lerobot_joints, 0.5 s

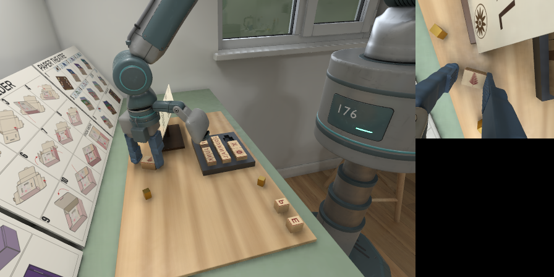R joints 20 68 71 -9 44 -57, 637 -246 29, -9 -8 -99, -69 73 0, 52. Torso joints 299. Base. Camera 768 242 381, -44 -74 -51, -84 53 -4
{"j1.pos": 19.8, "j2.pos": 68.4, "j3.pos": 71.3, "j4.pos": -8.7, "j5.pos": 43.7, "j6.pos": -56.6, "grip.pos": 58, "t1.pos": 299.4, "forward.pos": 0.0, "left.pos": 0.0, "turn_left.pos": 0.0}

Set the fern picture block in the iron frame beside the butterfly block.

{"j1.pos": 19.7, "j2.pos": 67.6, "j3.pos": 71.9, "j4.pos": -9.0, "j5.pos": 43.5, "j6.pos": -56.2, "grip.pos": 35, "t1.pos": 299.4, "forward.pos": 0.0, "left.pos": 0.0, "turn_left.pos": 0.0}
